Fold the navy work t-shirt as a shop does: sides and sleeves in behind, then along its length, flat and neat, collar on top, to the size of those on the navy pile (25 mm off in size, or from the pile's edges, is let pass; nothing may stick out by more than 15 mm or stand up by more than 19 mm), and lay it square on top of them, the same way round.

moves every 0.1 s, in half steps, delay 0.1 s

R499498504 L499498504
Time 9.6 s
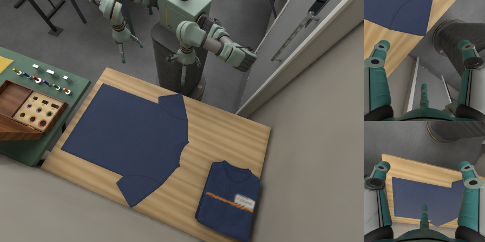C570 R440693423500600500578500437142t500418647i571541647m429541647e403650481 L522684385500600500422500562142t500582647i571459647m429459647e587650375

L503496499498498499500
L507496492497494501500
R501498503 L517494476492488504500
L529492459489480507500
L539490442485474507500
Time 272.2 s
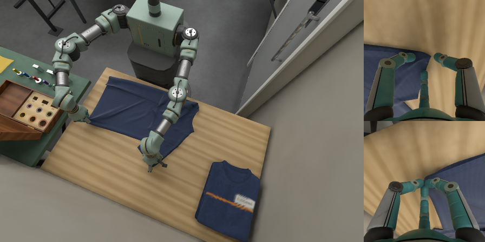C570 R374741333497600494592505540002t500490644i508505643m493504643e371675407 L476748268492596474490473404044t500531647i526485646m474485647e512687348

L501506509
Li501499501m499500500
Li502498501
hold
hold
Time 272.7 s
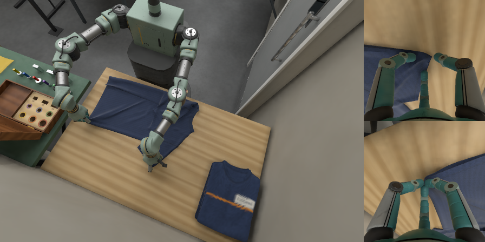C570 R374741333497600493592505540002t500490644i508505643m493504643e371676407 L476749268493596474490473404045t500531647i526486646m474485647e512688348

L504504508i502497501
L503504510502500501500m499499500
L506502513504500499500
L507502517506500500500i503496502
L507500522509500499500i503495502
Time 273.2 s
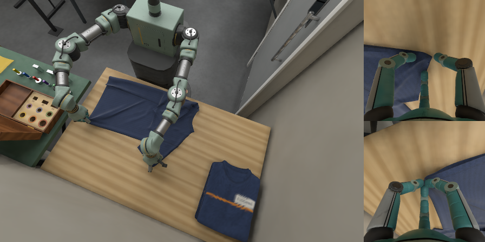C570 R374741333497600494592505540002t500490644i508505643m493504643e371676407 L476749269493597475490474404045t500531647i526487646m473485646e510687348

L510500525509500499500
L510500527511500498500
L512500527511500498500i504495502
L511500529511500498500i504495502
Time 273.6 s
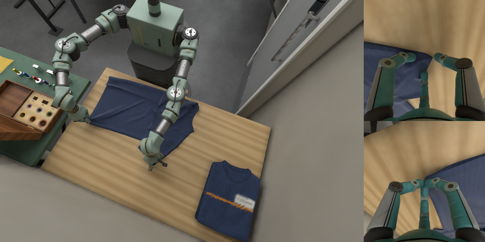C570 R374741333497600493592505540002t500490644i508505643m493504643e371675407 L477749272494598481489481402046t500531647i526485646m473485647e509687348

L511500529510500497500i504495502
L511502529511500498500
L512502527511500498500
L511502529511500498500i504495501
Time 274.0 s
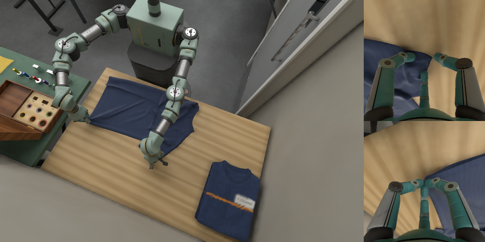C570 R374741333497600493592505540002t500490644i508505643m493504643e371675407 L478749275496599487489487402046t500531647i527485647m473484647e508686349

L511502529511500498500
L513502530510500497500
L512502527510500497500i503496501
L510502525
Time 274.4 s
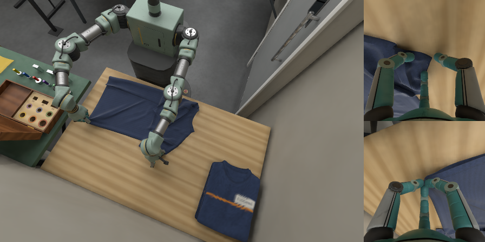C570 R374741333497600493592505540002t500490644i508505643m493504643e371675407 L480749278498600493488493401047t500531647i528483647m473484647e508686348

L508502520504500499500i502497501
hold
Li501498501
L505500510
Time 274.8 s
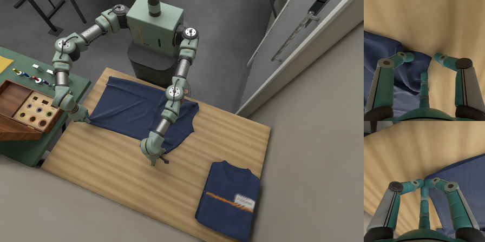C570 R374741333497600493592505540002t500490644i508505643m493504643e371675407 L480749280498600495488495401048t500531647i528483647m473484647e510686348

Li501499501
hold
hold
L504500512503498499500t500497499i498502499m503501499
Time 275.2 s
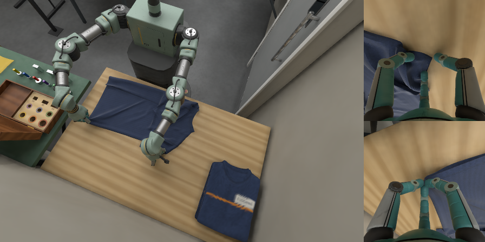C570 R374741333497600493592505540002t500490644i508505643m493504643e371675407 L480749280498600495488495401047t500531647i527484647m473484647e510686348

L505502515504498499500t500494498i493505498m507504498
L506502519505500498500t500499500i498501500m501501500
L508500520504500499500t500496499i495503499m504503499
L508498520504500499500t500499501i499500501m500500501
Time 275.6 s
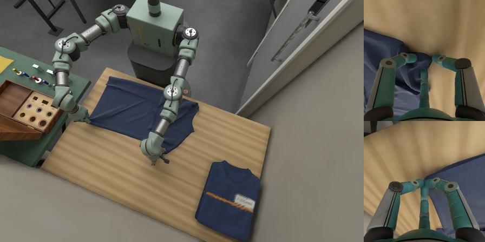C570 R374741333497600494592505540002t500490644i508505643m493504643e371675407 L481750281499600498489497401038t500528646i523487646m477487645e508686349

L510498520504500499500t500499500i498501500m502500500
L507498517504500499500t500495499i493503498m507503498
Lt500490496i488506495m513507495
Lt500490496i488506495
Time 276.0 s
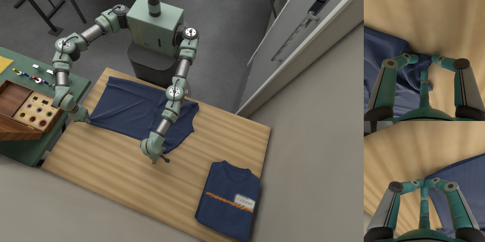C570 R374741333497600494592505540002t500490644i508505643m493504643e371675407 L481750282500600500489500401025t500522645i517490644m483490644e508686348

Lt500492498m509505497
Li495503499
Lt500497500m503502500
Lt500496499i496502499m504502499
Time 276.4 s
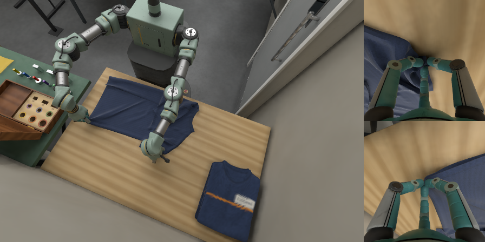C570 R374741333497600493592505540002t500490644i508505643m493504643e371675407 L481750282500600500489500401007t500514643i509495642m491495642e508686349

Lt500496499i496502499
Lt500496499m505503498
Li495502498
Lt500497499i495503498
Lt500496499m505503498
Li494503498
L503498510m506503498
Lt500495498
Li493503497m507503497
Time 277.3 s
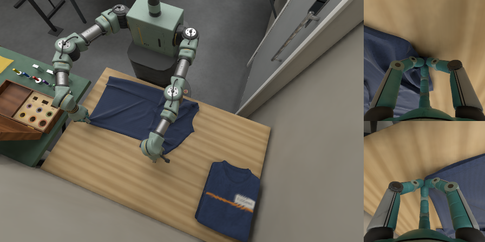C570 R374741333497600493592505540002t500490644i508505643m493504643e371675407 L481750282500600500489500401005t500512643i508496643m492496643e507686349

hold
L504498512t500495498
Li493504496
hold
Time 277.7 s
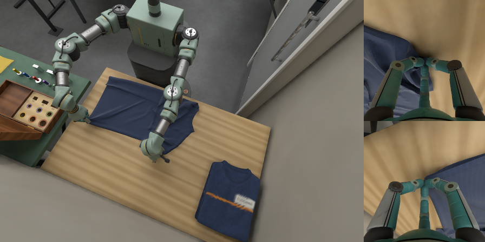C570 R374741333497600493592505540002t500490644i508505643m493504643e371675407 L481750283500600500489500401004t500512644i508496643m492496643e508686348

Lt500494498
Li492504496m507504496
hold
Lm508504496
Lt500494497
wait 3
L502494507
L502490507497500501500
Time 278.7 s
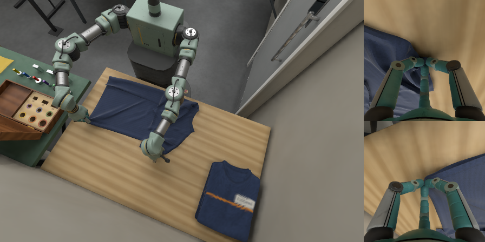C570 R374741333497600494592505540002t500490644i508505643m493504643e371675407 L481750283500600500489500401004t500511644i508496643m492496643e508686348

L503482503496500501500
L506474502493500502500
L506464500490500503500
L504460499489500502500
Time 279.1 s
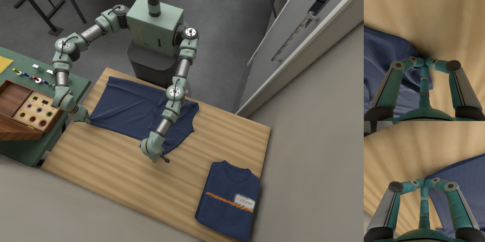C570 R374741332497600494592505540002t500490644i508505643m493504643e371675407 L481747281499600497489497401004t500511644i508496643m492496643e514684347

L503456497488500504500
L501458496488500504500
L503460497490500505500
L503464497490500503500
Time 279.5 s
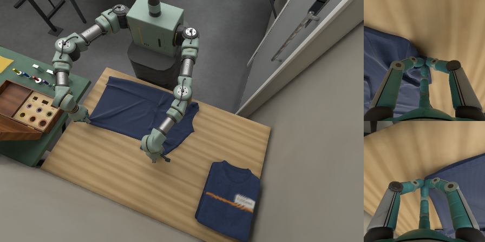C570 R374741333497600493592505540002t500490644i508505643m493504643e371675407 L482741280497600491489491401004t500511644i508496643m492496643e521681346

L503472497493500502500
L503480499
L501488503497500501500
hold
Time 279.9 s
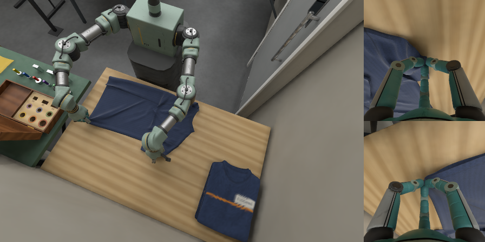C570 R374741333497600494592505540002t500490644i508505643m493504643e371675407 L482737279496599487489487401004t500511644i508496643m492496643e523679346

L501496504
hold
hold
hold
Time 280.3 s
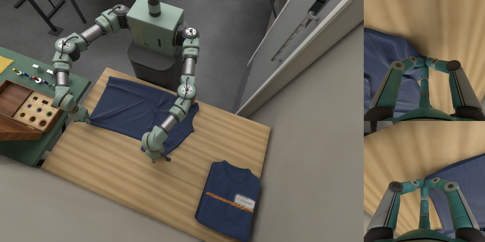C570 R374741332497600494592505540002t500490644i508505643m493504643e371675407 L482736279496599487489487402004t500511644i508496643m492496643e523679346

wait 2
R502496505 L502494505
R502494505 L502490505498500499500
R502488507 L502480505496500501500
R502484507 L502474505
R502480511 L504464506493500502500
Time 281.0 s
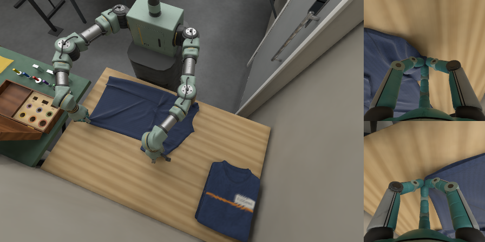C570 R374740333497600493592505540002t500490644i508505643m493504643e370675408 L482735279496599486489485402004t500511644i508496643m492496643e525677346

R504476514 L506456506493500502500
R505472517503500499500 L507448509490500503500
R506470519 L509440512490500505500
R507468522 L510438514488500504500
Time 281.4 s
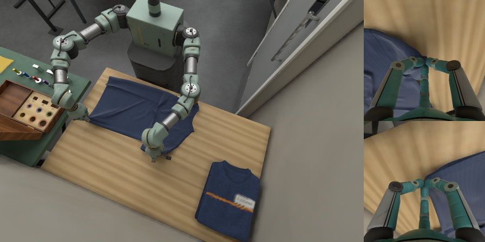C570 R375737335498600494592505540002t500490644i508504643m493504643e369672409 L483728279494598481489481402004t500511644i508496643m492496643e531673346

R507468523 L511438517488500504500
R507470523503500499500 L512440519
R506472525m507495496 L514444522496502501500
R507474528504500499500 L514446528
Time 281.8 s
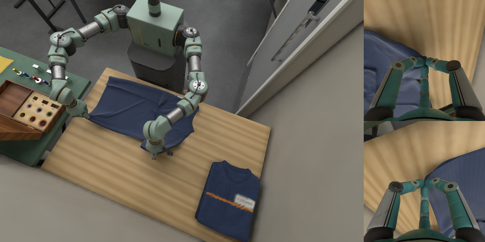C570 R376731338498600495592504540001t500490644i508505643m494504643e367669412 L485717281492597475489475404004t500511644i508496643m492496643e538668347

R509476529504500499500 L517448538503504499500
R510476531505500498500t500506498 L518450546505504498500
R510476531505500498500 L521452554505504498500e527482507
R510478533505500498500 L520458558505504498500e527482507
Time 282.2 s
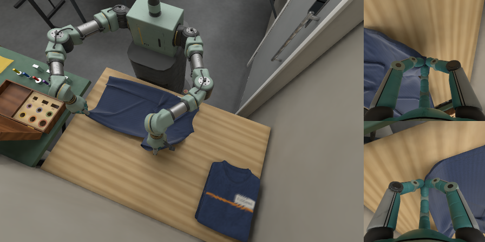C570 R377728342499600498592502540001t500490644i507505643m494504643e365666414 L487710287493597477487476404004t500511644i508496643m492496643e543663349

R512482534t500506497i493495496 L521462560505504498500
R511484536503500499500m508495495 L521470560508504496500
R511486536503500499500 L523474561508504496500
R510488537t500507497 L523480561508504496500
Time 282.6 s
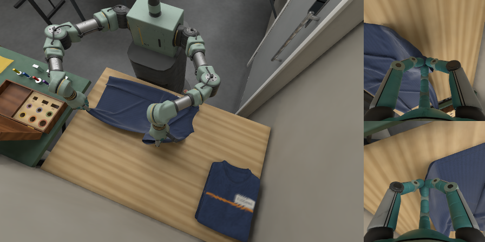C570 R379725349500600500592501540001t500491644i507505643m494505643e362664418 L491704298494598480484480403004t500511644i508496643m492496643e550660351

R510490537 L523480561507504498500
R510490537 L523484561507504498500
R512490538 L523486563507504498500
R512492538 L524488565
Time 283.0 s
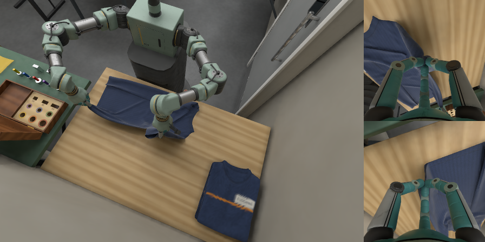C570 R381724354500600500592500540001t500491645i507505643m494505643e359663422 L495701308495599484482483403004t500511644i508496643m492496643e557658353

R512494538 L524490565505504498500
R510498537 L524496565507504498500
R510500537 L522500565508504496500
R510504537 L522510565508504496500
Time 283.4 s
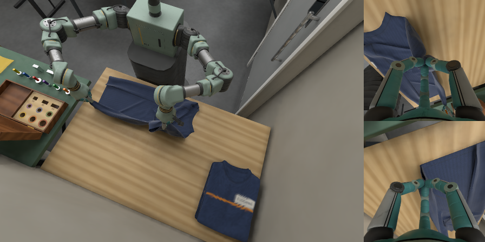C570 R383724360500600500592500540001t500491645i507505643m494505643e356663426 L499701318496599487480486403004t500511644i508496643m492496643e563658356

R511506536 L524516565507504498500
R511510536 L524526565507504498500
R509512535 L524530564507504498500
R510514533 L521534562507504498500
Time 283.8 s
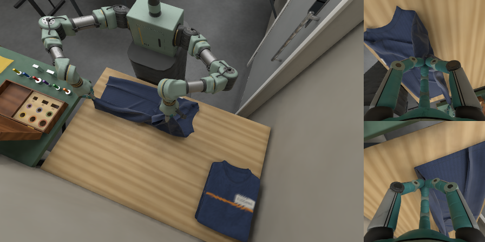C570 R384725365500600500592500540001t500491645i507505643m494505643e354664429 L502704328497599490478490403004t500511644i508496643m492496643e570661358

R510514533 L519534560505504498500
R510516533 L520536558505504498500i492505496
R510516531 L519536555507504498500
R508518530 L520536553507504498500
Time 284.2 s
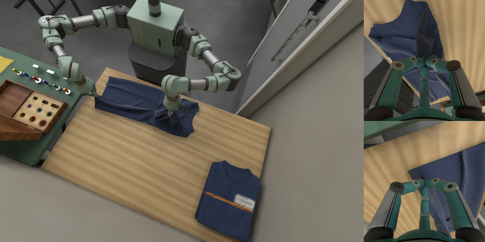C570 R386728371500600500592500540001t500491645i507505643m494505643e351666432 L506710338498600493475493403004t500511644i508496644m492496643e575665359

R509518529 L516540550507504498500t500493497
R509522529 L517542548507504498500i491504495
R509522529 L516546546507504498500
R508524526 L515546543507504498500i491505495m509504495
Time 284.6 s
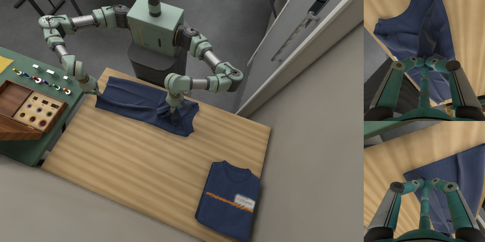C570 R388732375500600500592500540001t500491645i507505643m494505643e350668435 L509717346499600497473497404003t500511644i508496644m492496644e578669360

R508524526 L513548541
R507524523 L510548537
R507526523 L512550534503500499500
R505526521 L510550531
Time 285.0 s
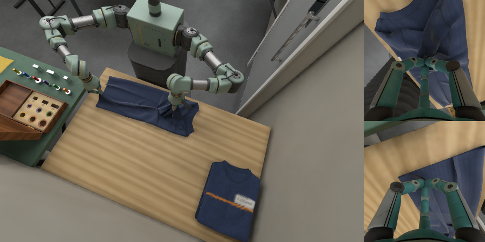C570 R389736379500600500592500540001t500491645i507505643m494505643e348671437 L511726352499600500472500404003t500511644i508496644m492496644e581674361

R506526519 L510550527
R505524515 L507546523
R504520514 L506540519
R502516511 L505532515
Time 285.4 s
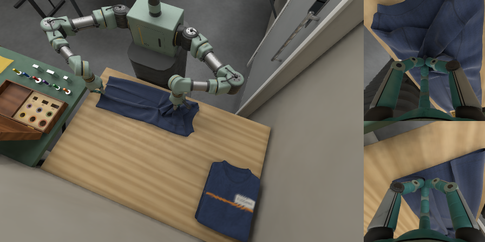C570 R390741382500600500592500540001t500491645i507505643m494505643e348674437 L513735357500600501472501404003t500511644i508496644m492496644e582679362

R503512510 L504526512
R502508507 L503518510
R502504505 L502512507
R501502503
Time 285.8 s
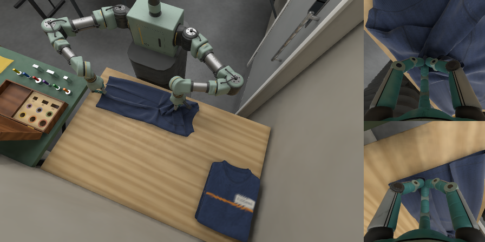C570 R390743383500600500592500540001t500491645i507505643m494505643e347675438 L513739358500600501472501404003t500511644i508496644m492496644e583681362

R501500503 L499500502
hold
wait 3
L500498500
L498498499
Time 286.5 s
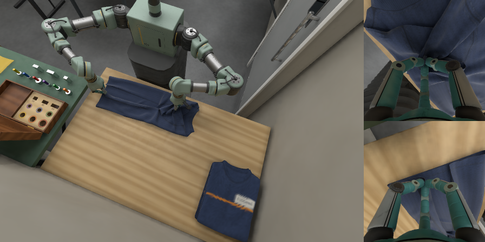C570 R390744383500600500592500540001t500491645i507505643m494505643e347675438 L513740358500600501472501404003t500511644i508496644m492496644e583681362

hold
hold
hold
R500494500 L501490498
R498490499 L499482496
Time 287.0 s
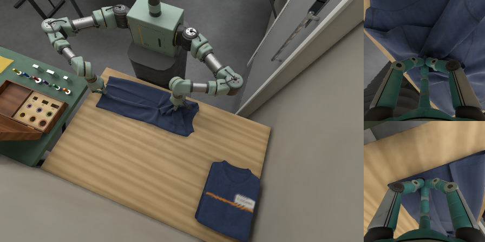C570 R390744383500600500592500540001t500491645i507505643m494505643e347675438 L513740358500600501472501404003t500511644i508496644m492496644e583681362

R498482495 L496466488
R497476490 L492450480
R495470485 L488436473
R493466483 L485428463
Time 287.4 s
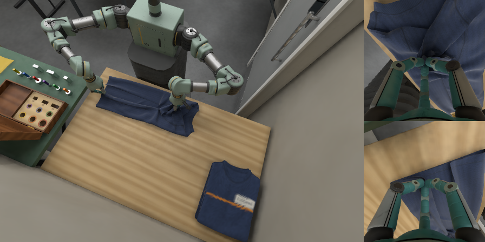C570 R390740381500600500592500540001t500491645i507505643m494505643e348673437 L512733355500600501472501404003t500511644i508496644m492496644e582678362

R494464481 L485428459
R492464480 L484428456
R493466478 L482432454498500499500
R491468478 L481436451
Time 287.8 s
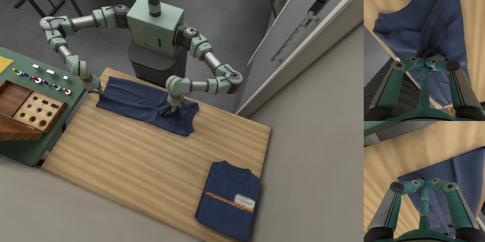C570 R388735378500600500592500540001t500491645i507505643m494505643e349670436 L509721347500600501472501404003t500511644i508496644m492496644e578671360

R491470476 L480438448496500501500
R492472474 L479438444
R491472471 L478438442495500502500
R489472471 L477440437495500502500
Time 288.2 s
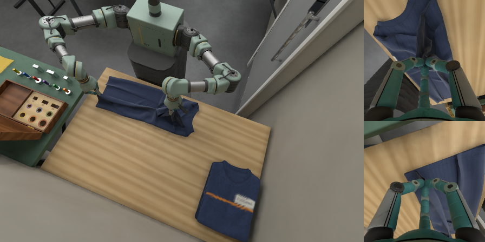C570 R387730373500600500592500540001t500491645i507505643m494505643e351667433 L505711337499600499472499404003t500511644i508496644m492496644e572665358

R489474471 L476446435493500502500
R490476469 L475454432
R488478468 L473468431494500500500
R488480466 L474482429493500502500
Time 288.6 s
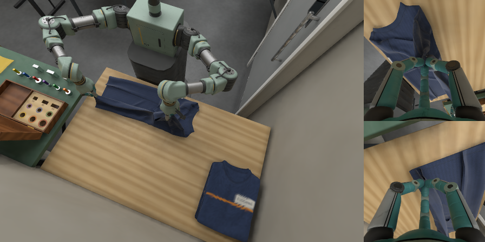C570 R385726367500600501592500540001t500491645i507505643m494505643e353665430 L501703326499600496472496404003t500511644i508496644m492496644e565659356

R488484466 L472492429491500501500
R488486466 L473496427490500503500
R488486466 L471496426490500503500
R487488466 L471496424490500503500
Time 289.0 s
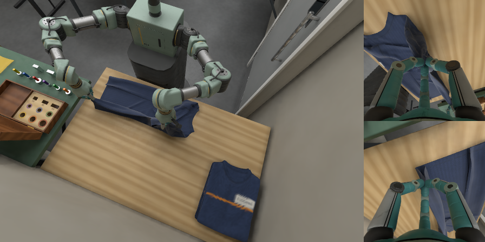C570 R383724361500600501592500540001t500491645i507505643m494505643e356664427 L496703313497600492472492404003t500511645i508496644m492496644e557658353

R488490468 L472498429491500501500
R489492471 L476498436493500502500
R493494478 L480498453493500502500
R495494485 L487496470
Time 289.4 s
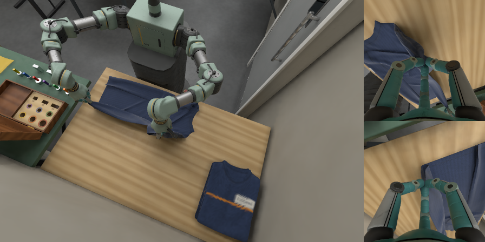C570 R380723355500600501592500540001t500491645i507505643m494505643e358663423 L491703301496599488472487405003t500511645i508496644m492496644e549658351

R499496497
R501496504 L501496504
R502498511 L507498517500500500500
R505498517 L511498529503500499500
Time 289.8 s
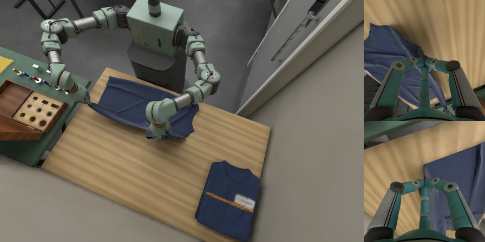C570 R380723356500600500592500540001t500491645i507505643m494505643e359663423 L491703301496599487472487405003t500511645i508496644m492496644e548658351

R507500522 L515498541504500499500
R510500527 L519498549507500498500
R511502529 L521498556507500498500
R510502531 L520500558507500498500
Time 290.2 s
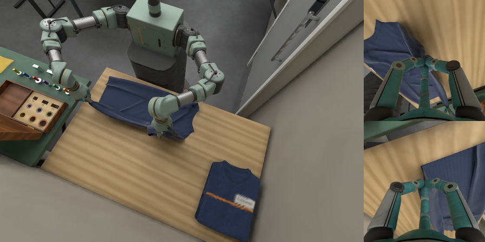C570 R382723359500600500592500540001t500491645i507505643m494505643e357663425 L494703307497599490472489405003t500511645i508496644m492496644e553658352

R510504531 L520502558507500498500
R510506531 L521502556507500498500
R511508529 L521506556507500498500
R511510529 L521510556507500498500
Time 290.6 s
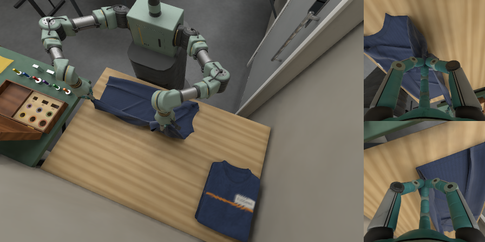C570 R383725365500600500592500540001t500491645i507505643m494505643e354664428 L498704318498600494472494404003t500511645i508496644m492496644e559658354

R511510529 L519518555507500498500
R511512529 L520522553
R509512529 L520528553507500498500
R509514529 L518530553
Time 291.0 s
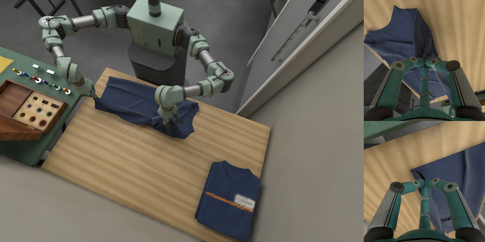C570 R385727368500600500592500540001t500491645i507505643m494505643e352665431 L501707326499600497472496404003t500511645i508496644m492496644e565661355

R509514529 L516532552507500498500
R508516526 L516532550
R508518526 L517534548504500499500
R508518526e495506507 L518534546
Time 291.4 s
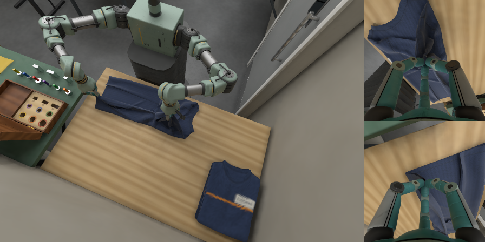C570 R386730373500600500592500540001t500491645i507505643m494505643e351667433 L503713334500600500472499404003t500511645i508496644m492496644e570665357

R508520526 L516536546
R508520526 L516538546
R507520523 L514540545
R507522522 L515542543
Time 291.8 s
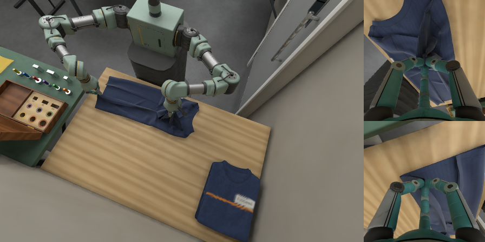C570 R388734377500600500592500540001t500491645i507505643m494505643e349669435 L506720341500600500472500404003t500511644i508496644m492496644e574670358

R506522519 L513544541
R506522519 L513546536
R504522518 L510546533
R504524518 L508548530
